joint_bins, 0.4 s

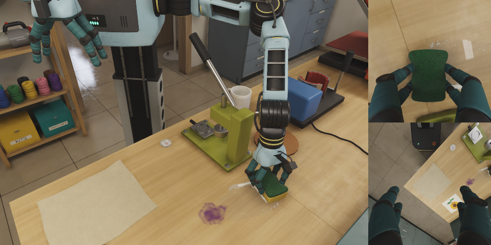R joints 120 -1 -97 61 120 -98 -28, 472 52 388, 0 0 -100, 0 100 0, 112, tips 19 -66 131, 19 66 131, -19 66 131, -19 -66 131. L joints 84 75 -117 79 -92 50 -55, 458 535 21, 15 9 -98, 48 -88 0, 48, tips 19 31 132, 19 -33 132, -19 -34 131, -19 31 131. Torso joints 791. Camera 971 366 620, -78 -11 -62, -13 99 -1

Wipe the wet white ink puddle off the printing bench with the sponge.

128 128 128 128 128 128 128 255 128 128 128 128 128 128 128 128 128 128 128 128 128 126 128 134 123 129 138 75 128 128 128 128 128 128 128 128 128 128 128 128 128
